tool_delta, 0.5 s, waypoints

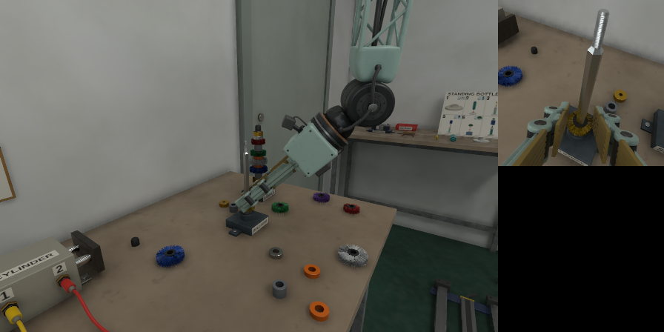R -6 274 602, -69 69 21, 29 0 96, 38. Camera 351, -1 30 95, 100 2 0

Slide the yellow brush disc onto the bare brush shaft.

R500500500500500500517
